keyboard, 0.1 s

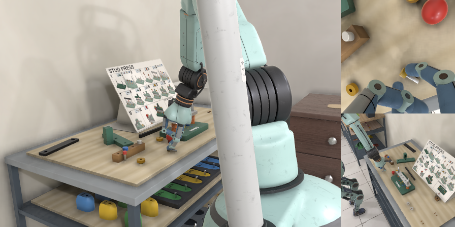R -21 398 1129, -36 93 6, 92 36 -16, 31, tips 0 29 102, 18 11 146, -18 10 147. Base. Camera 441, -1 25 97, 100 3 0

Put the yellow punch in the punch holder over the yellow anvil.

> a1 l3
